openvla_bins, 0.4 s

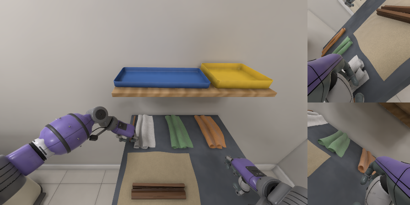R 286 277 442, 0 70 72, 0 -72 70, 25, tips 16 19 106, 17 74 108, 6 43 74, -10 40 66. L -127 199 610, 0 70 71, -100 0 0, 8, tips 17 -30 106, 18 -64 108, 7 -44 74, -10 -40 66. Base. Head 0 36. Camera 542, 0 -81 -58

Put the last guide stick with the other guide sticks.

128 128 128 128 128 128 65 128 128 128 128 128 128 128 128 128 128 128 128 127 103 156 128 128 128 21 128 128 128 128 128 128 128 128 128 128 128 128 128 128 128 128 128
